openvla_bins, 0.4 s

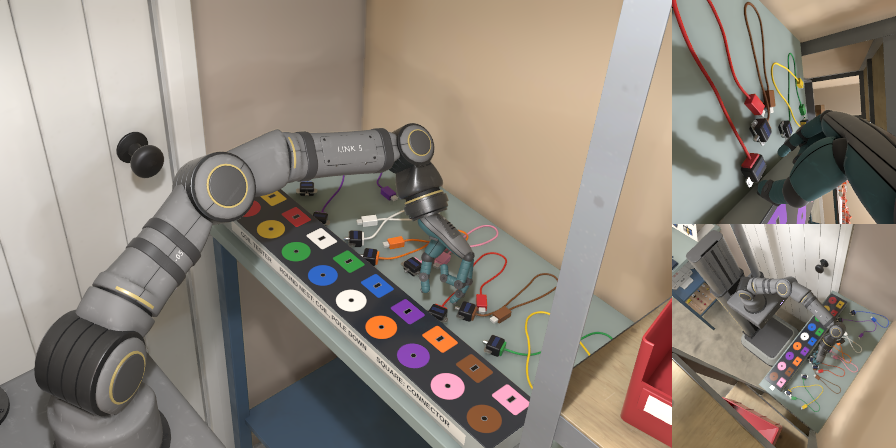R 155 100 1326, -25 94 23, 87 32 -38, 20, tips 13 16 104, 13 62 105, 5 37 62. Base. Camera 1838, 1 -76 -65

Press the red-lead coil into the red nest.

129 139 136 97 141 109 67 128 128 128 128 128 128 128 128 128 128 128 128
